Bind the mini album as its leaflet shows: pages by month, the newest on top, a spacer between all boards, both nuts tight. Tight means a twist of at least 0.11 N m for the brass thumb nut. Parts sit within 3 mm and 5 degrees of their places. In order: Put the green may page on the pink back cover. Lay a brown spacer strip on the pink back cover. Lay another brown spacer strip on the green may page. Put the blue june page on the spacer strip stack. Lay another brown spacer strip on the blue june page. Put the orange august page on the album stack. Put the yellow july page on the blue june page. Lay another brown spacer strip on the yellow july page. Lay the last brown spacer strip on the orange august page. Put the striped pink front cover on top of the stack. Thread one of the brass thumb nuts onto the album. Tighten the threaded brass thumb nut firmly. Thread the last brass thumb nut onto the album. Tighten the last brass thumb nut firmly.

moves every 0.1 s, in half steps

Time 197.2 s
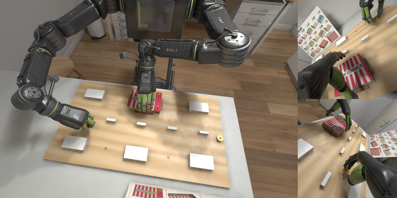C557 R434644311500600500599500488018t516531624i524563625m506564625r490543556l478541551e400596384 L493644345501600498508502600096t512522617i522382617m504381618r487380614l472385594e566578346

R534452519500480500500 L515452494500498500500
R557462528500466500500 L540458480500494500500t503501499r501501500
R572482539502458500500 L569476465502490500500
R585490541500452500500 L584486455500486502500t502501500
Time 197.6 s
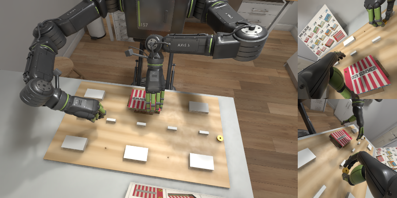C557 R447637318500600500599500515017t516531624i524563625m506564625r490543556l478541551e402593382 L504637339501600498502502600096t515523616i522382617m504381618r488381614l472385594e576572348

R593494547500448500500 L592494452500486502500
R596498548502446500500t499506499i499497499m500495498e541498468 L591498450500486500500
R596498550502444500500 L593498450500486500500
R596498550500444500500t500507498m500494498 L593498450500486500500e582498538
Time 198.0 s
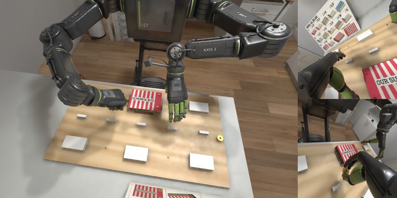C557 R468637328500600500584500555017t515531624i523562625m506564625r490543556l478541551e410593375 L524637327501600499491501600096t515524617i522382617m504381618r488382614l472385594e596573354

R596498548500446500500t500507498m500495498 L593498450500484500500e570494539
R594498549500446500500 L591498450500484500500
R592496549500446500500 L589498450500486500500
R589498547500448500500 L591498450500486500500
